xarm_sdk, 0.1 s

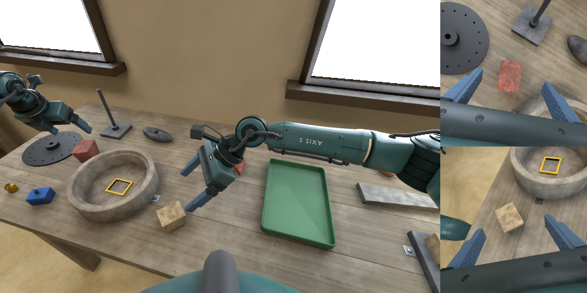R 398 76 118, -18 69 -71, 97 24 0, 96. L 602 464 139, 44 0 -90, 3 -100 2, 96. Base. Head 0 42. Camera 113 0 510, 74 0 -67, 0 -100 0
right.set_servo_cartesian([398.1, 76.2, 117.5, -179.7, -45.1, 103.9])
right.set_gripper_position(739)
left.set_servo_cartesian([601.8, 464.3, 139.3, 178.7, -25.9, 2.4])
left.set_gripper_position(740)
base.move(0.0, 0.0, 0.0)
head.move(-0.1, 42.0)

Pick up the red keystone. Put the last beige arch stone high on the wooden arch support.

right.set_servo_cartesian([384.1, 106.1, 96.1, -180.5, -44.9, 115.2])
left.set_servo_cartesian([603.5, 466.4, 116.7, 179.5, -23.2, 4.8])
base.move(-0.2, 0.0, 0.0)
head.move(-0.3, 42.0)
